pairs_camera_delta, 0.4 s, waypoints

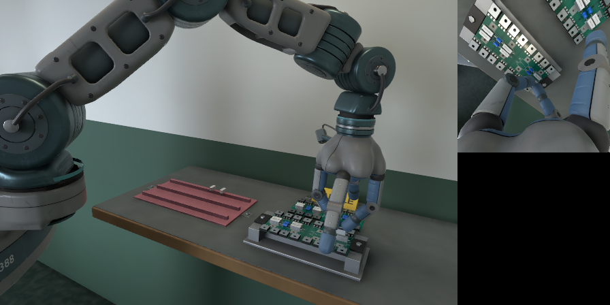R 202 122 568, -3 96 27, 86 16 -48, 0, tips 0 -9 157, 116 0 145, 0 10 157, -116 0 144. Base. Camera 341, 3 -96 -27

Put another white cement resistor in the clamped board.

position x=+3 y=+6 z=-1 rotation rx=+0.0 ry=+0.2 rz=-0.3 grip=-1 thumb thumb_x=+0 thumb_y=+2 thumb_z=-2 index index_x=+0 index_y=+0 index_z=+0 middle middle_x=+0 middle_y=-3 middle_z=-2 ring ring_x=+0 ring_y=+0 ring_z=+0 | base forward=+0 left=+0 turn_left=+0.0
